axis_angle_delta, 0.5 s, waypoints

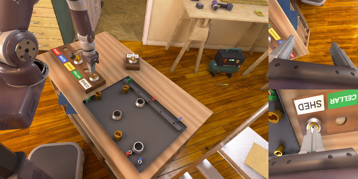R 348 -348 909, 0 1 -100, 81 59 0, 5. L 345 59 1100, 0 0 -100, 0 100 0, 94. Base. Camera -358 -466 1555, 64 -13 -76, -11 -99 7

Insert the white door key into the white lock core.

right position: 0.0 0.0 -1.5; rotation: 0.58 -0.63 0.52 0.1; gripper: 0.0
left position: 0.0 0.0 0.0
base: 0.0 0.0 0.0
